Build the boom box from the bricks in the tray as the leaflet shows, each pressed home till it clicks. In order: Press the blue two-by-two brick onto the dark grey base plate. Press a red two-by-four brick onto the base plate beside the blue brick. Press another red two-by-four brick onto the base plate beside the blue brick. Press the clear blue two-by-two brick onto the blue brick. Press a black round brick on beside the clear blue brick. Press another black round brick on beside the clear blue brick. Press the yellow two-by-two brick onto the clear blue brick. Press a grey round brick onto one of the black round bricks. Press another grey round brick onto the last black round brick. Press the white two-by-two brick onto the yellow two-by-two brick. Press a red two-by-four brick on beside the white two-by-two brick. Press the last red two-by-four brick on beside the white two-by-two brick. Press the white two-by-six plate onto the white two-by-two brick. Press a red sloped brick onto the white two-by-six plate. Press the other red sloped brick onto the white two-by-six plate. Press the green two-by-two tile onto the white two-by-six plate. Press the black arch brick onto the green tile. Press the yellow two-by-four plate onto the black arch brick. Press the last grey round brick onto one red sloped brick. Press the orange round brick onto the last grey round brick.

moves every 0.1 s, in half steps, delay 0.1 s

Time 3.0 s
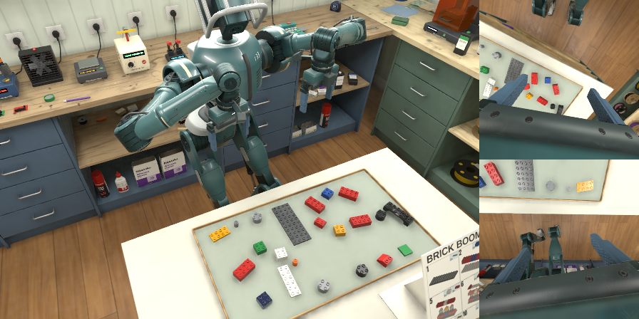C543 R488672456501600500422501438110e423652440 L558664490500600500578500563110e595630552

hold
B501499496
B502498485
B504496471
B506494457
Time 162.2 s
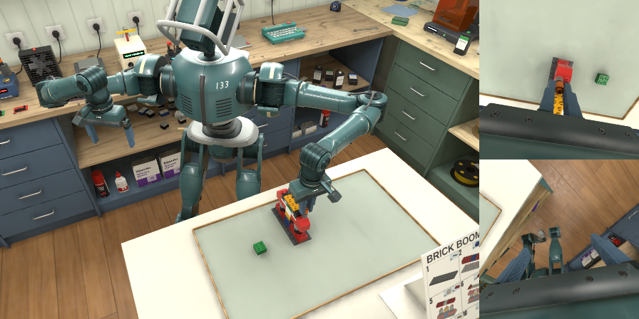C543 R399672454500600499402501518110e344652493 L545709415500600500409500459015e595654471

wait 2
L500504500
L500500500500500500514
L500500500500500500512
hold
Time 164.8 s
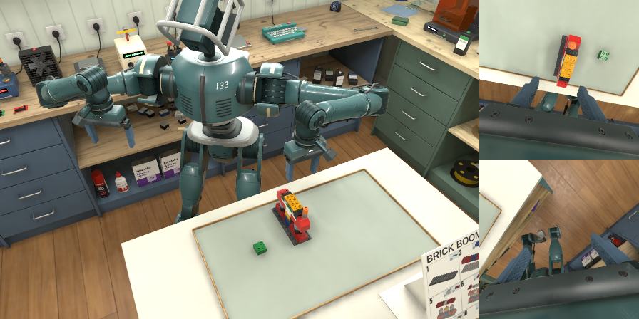C543 R399672454500600499402501518110e344652493 L541688432500600500409500459070e598652477

hold
hold
hold
hold
hold
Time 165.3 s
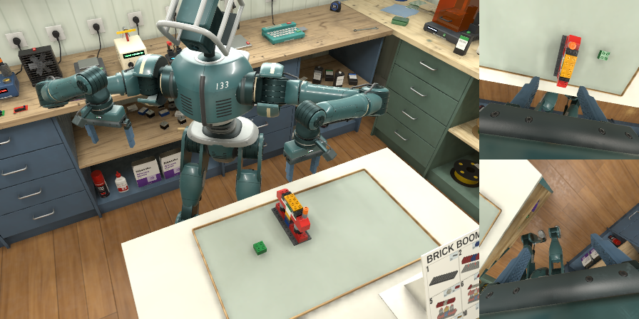C543 R399672454500600499402501518110e344652493 L541688432500600500409500459070e598652477

done
